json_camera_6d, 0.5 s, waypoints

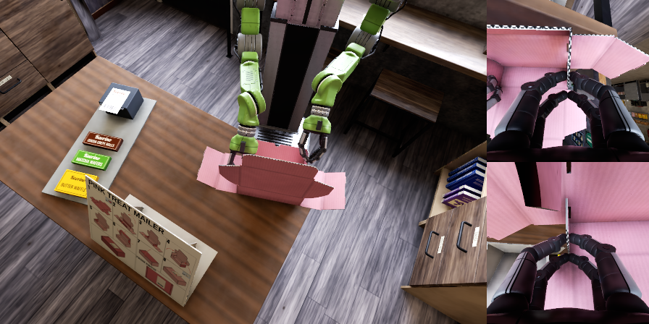R -16 50 881, -17 93 31, 98 20 -7, 0, tips 18 -6 146, 18 7 146, -18 7 146, -18 -4 146. L 232 -14 897, -18 96 22, 98 19 -6, 0, tips 18 8 147, 18 -8 148, -18 -6 147, -18 7 147. Base. Camera 880, 3 -46 -89
{"right": {"position": [-0.016, 0.050, 0.881], "rotation": [0.126, -0.295, 0.947, 0.978, 0.198, -0.069], "gripper": 0.000, "thumb": [0.018, -0.006, 0.146], "index": [0.018, 0.007, 0.146], "middle": [-0.018, 0.007, 0.146], "ring": [-0.018, -0.004, 0.146]}, "left": {"position": [0.232, -0.014, 0.897], "rotation": [0.102, -0.208, 0.973, 0.979, 0.193, -0.062], "gripper": 0.000, "thumb": [0.018, 0.008, 0.147], "index": [0.018, -0.008, 0.148], "middle": [-0.018, -0.006, 0.147], "ring": [-0.018, 0.007, 0.147]}, "base": [0.000, 0.000, 0.000]}

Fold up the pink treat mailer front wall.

{"right": {"position": [-0.017, 0.053, 0.887], "rotation": [0.127, -0.304, 0.944, 0.978, 0.199, -0.068], "gripper": 0.000, "thumb": [0.018, 0.007, 0.139], "index": [0.016, -0.012, 0.137], "middle": [-0.018, -0.011, 0.136], "ring": [-0.018, 0.015, 0.136]}, "left": {"position": [0.229, -0.007, 0.894], "rotation": [0.102, -0.208, 0.973, 0.979, 0.193, -0.061], "gripper": 0.000, "thumb": [0.018, -0.005, 0.140], "index": [0.018, 0.012, 0.137], "middle": [-0.018, 0.012, 0.136], "ring": [-0.018, -0.012, 0.136]}, "base": [0.000, 0.000, 0.000]}
